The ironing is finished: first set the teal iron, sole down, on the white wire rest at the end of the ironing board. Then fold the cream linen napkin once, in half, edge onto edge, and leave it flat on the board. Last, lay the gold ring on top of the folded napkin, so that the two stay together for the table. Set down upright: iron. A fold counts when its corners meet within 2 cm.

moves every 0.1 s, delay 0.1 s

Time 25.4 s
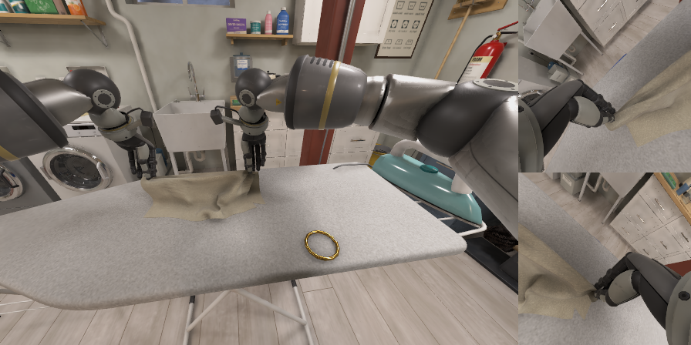C532 R495560353504595468489532594000t512528604i519537604m503536605r489538602l477540592e567514307 L431560345504595468512468406000t514466605i521458605m505459606r490462602l477460592e392524267

R497524529491500499500 L496524529491500500500
R497524529491500499500 L495524529491500500500
R498522527492500499500 L496522526491500499500
R498519522493500499500 L497518521493500499500
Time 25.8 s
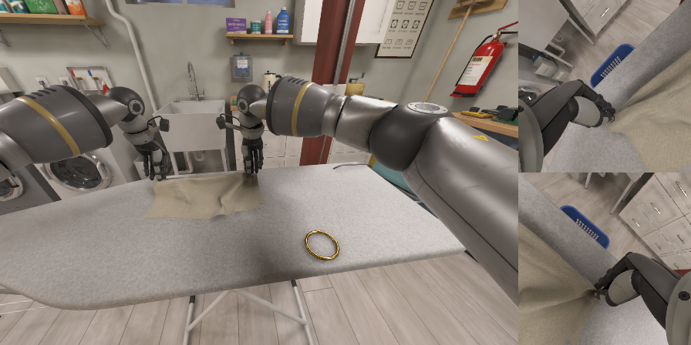C532 R493570365505589454489546588000t512528604i519538604m503536605r489538602l477540592e551523310 L429570358506588454511453412000t514466605i521458605m505459606r490462602l477460592e408528282

R499512514496500499500 L497511513496500500500
R500506505
R501502501 L499501500
hold
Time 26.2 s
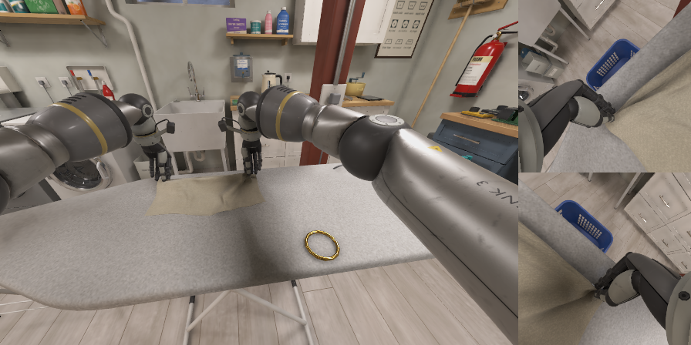C532 R492573369506587451489550586000t512528604i519538604m503536605r489538602l477540592e544525310 L429573361506587450510450414000t514466605i522458606m505459607r490462602l477460592e414529286

hold
hold
hold
hold
hold
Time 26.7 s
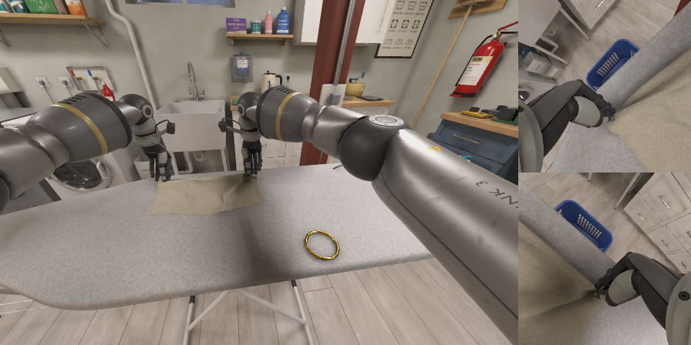C532 R493573369506587451489549586000t512528604i519538604m503536605r489538602l477540592e544525310 L429573361506587451510450414000t514466605i521458605m505459607r490462602l477460592e414529285

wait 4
Li495511495
Rt502514495i498496498m500502499r500504501l499504501 Lt500486494i496507497m498504497r499496500l498496501
Rt501501499i499509502m500515502r498516502l498514502 Lt500503498i498494500m498491499r499484502l497488502
Rt500490500i500523502m499524501r499521500l499523501 Lt500516499i500482500m499483499r498478500l499478501
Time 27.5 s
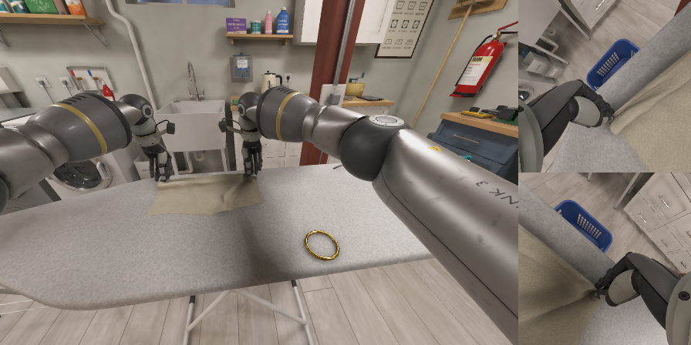C532 R493573369506587451489549586000t512528604i518538604m503538604r489540603l476542592e544526310 L429573361506587451511450414000t512465605i518457606m504458607r489460602l476458592e414529285

Rt501487501i500524502m500520501r500518499 Lt501520500i500479500m500482499r500483500l501480499
Rt500487501i499519500m500514500r501509499l501510499 Li499483499m500485499r502492499
Ri499509498r501507499l502506498 Li499492499r502494499l502494499
Rt500498500l501503499 Lt500503500i499498500m500496500
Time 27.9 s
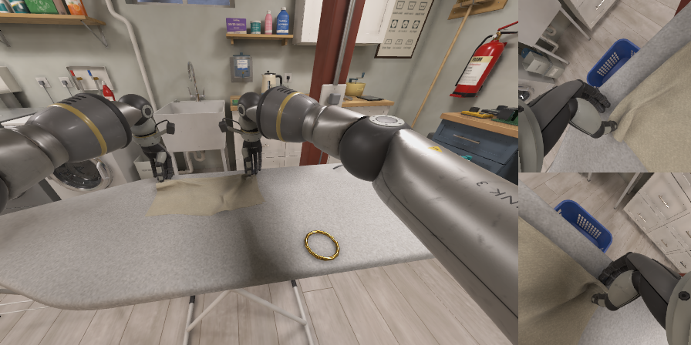C532 R493573369506587451490549586032t513516605i518561606m503561606r489560603l476562593e544526310 L428573361506587451511450414032t513483604i518438605m503439605r489441603l476437592e414529285

hold
hold
hold
hold
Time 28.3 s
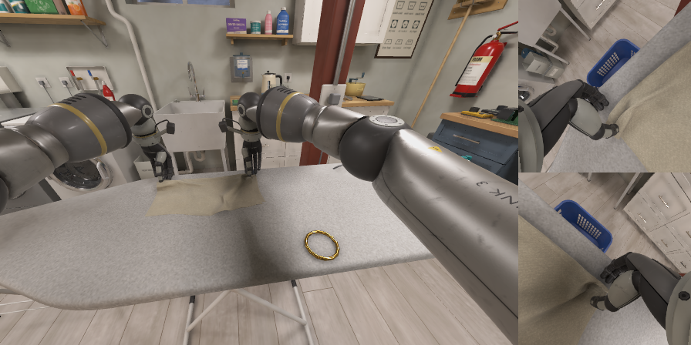C532 R493573369506587451489549586035t513515605i517563605m503563606r489564602l477565592e544526310 L428573361506587451511450414036t513485604i517437605m503437605r490437602l477435592e414529285

Ri500500501
R500499502501500500500 L500500503501500500500
R499497506503500500500 L499498506503500501500
R499496508505500501500 L499497508505500501500
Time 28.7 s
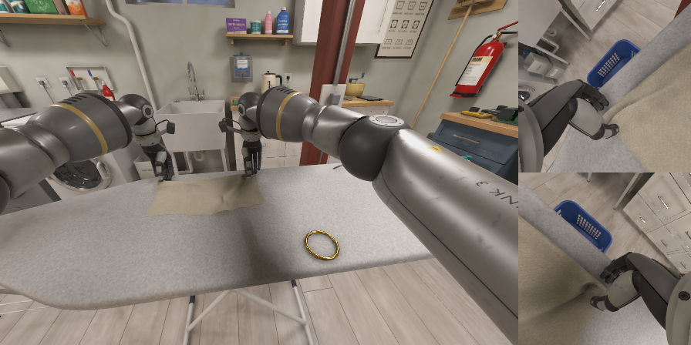C532 R493573370506588453489548587035t513515605i517563606m503563606r489564602l477565592e543525310 L428573362506588452511452413036t513485604i517437605m503437605r490437602l477435592e415529286

R499496508506500501500 L499496508506500501500
R500497508507500501500 L500496507507500501500
R499498507508500501500 L500497506508500501500
R500498505511500501500 L499498505511500501500e483498490
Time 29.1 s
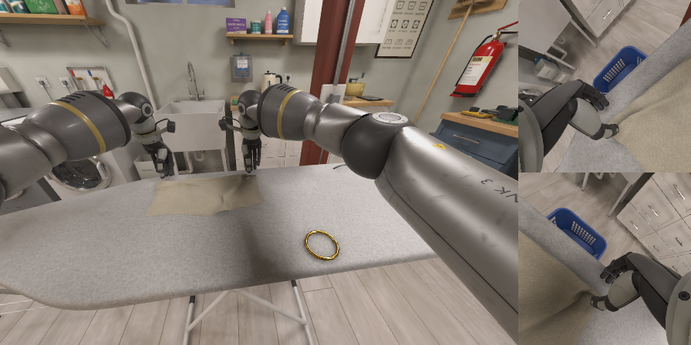C532 R492572373505592460489540591035t513515605i517563606m503563606r489564602l477565592e545525310 L428572365504592460511460409036t513485604i517437605m503437605r490437602l477435592e414529285

R500498503514500501500 L499499503514500501500e477498485
R500499501515500502500 L499499501515500501500
R499501500514500502500 L500501501514500501500
R500506500512500501500 L500506501512500502500
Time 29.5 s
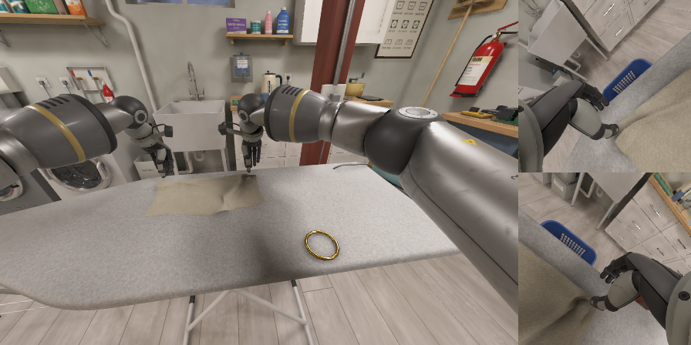C532 R492572375502598482488518598035t513515605i517563606m503563606r489564602l477565592e555523310 L428572367502598481512481403036t513485604i517437605m503437605r490437602l477435592e403529278

R500509500510500501500 L500509500511500502500
R501508499509500501500 L500509499509500501500
R500507499508500501500 L500507498507500500500
R500505499 L500505499504500500500
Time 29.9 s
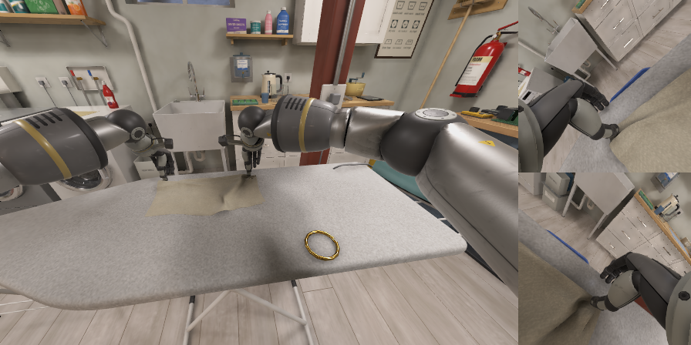C532 R492575375501600496488504599035t513515605i517563606m503563606r489564602l477565592e560523309 L428575368501600495512495401036t513485604i517437605m503437605r490437602l477435592e398532274

L499502500502500500500
R500494500500500500500 L500494500
R500485500 L501485500
R500476498 L501476498
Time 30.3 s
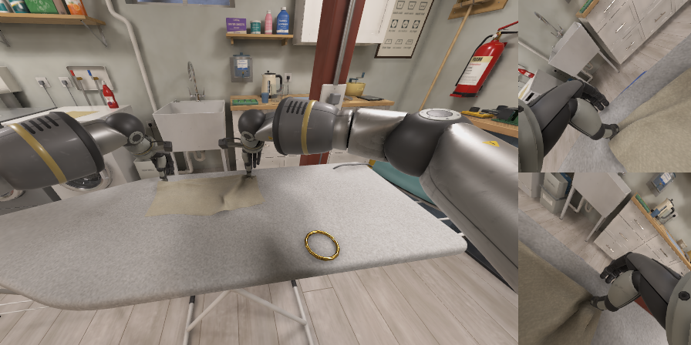C532 R492574375501600497488503599035t513515605i517563606m503563606r489564602l477565592e561523309 L428574367501600497512497401036t513485604i517437605m503437605r490437602l477435592e397532273

R501471495499500500500 L501471495499500500500
R502470488498500500500 L501470488498500500500e496483495
R502472480497500500500e509480495 L502472480496500500500
R503475474495500500500 L503475474495500499500
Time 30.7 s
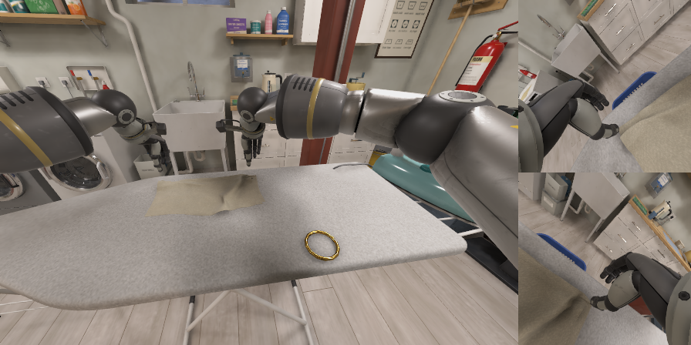C532 R492562372501600495488505599035t513515605i517563606m503563606r489564602l477565592e562518308 L428562364500600495512495401036t513485604i517437605m503437605r490437602l477435592e397527272

R503477471495500499500 L503478471495500499500
R503483475495500499500 L503482475496500500500
R502487481 L502487482497500500500
R502493490498500500500 L501493490
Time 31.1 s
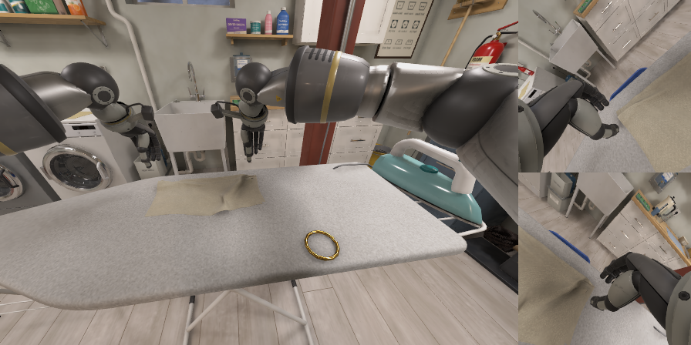C532 R494553360502599489488512599035t513515605i517563606m503563606r489564602l477565592e567510306 L430552352501599488512488401036t513485604i517437605m503437605r490437602l477435592e392522267

hold
L500500500499500500500
hold
hold
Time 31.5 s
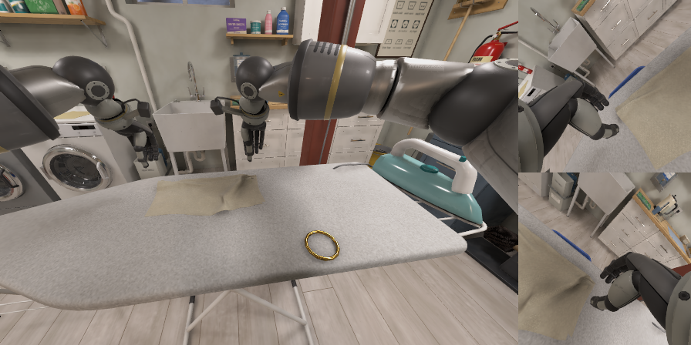C532 R494552359501599487488513598035t513515605i517563606m503563606r489564602l477565592e568510305 L430552351501599487512487402036t513485604i517437605m503437605r490437602l477435592e392521266

R498506496 L503506496
R497515492 L506516491501500500500
R496526486501500500500 L510528484
R495534482502500500500 L514537479501500500500e489512488
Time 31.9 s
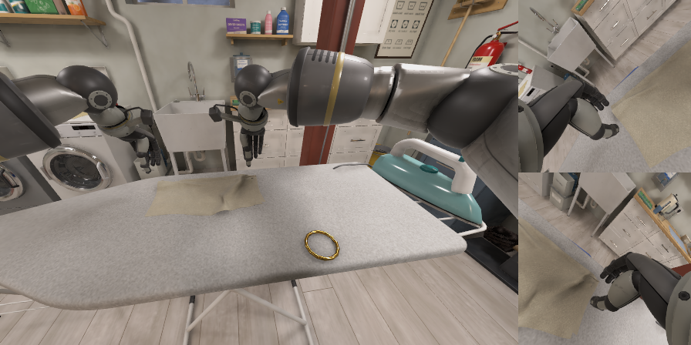C532 R493558355502599488488512599035t513515605i517563606m503563606r489564602l477565592e569512306 L432558347501599488512488401036t513485604i517437605m503437605r490437602l477435592e390524264

R494536482 L513537480502500500500
R496533486501500500500 L509532486
R498525492 L504525493
R499517497 L502517498
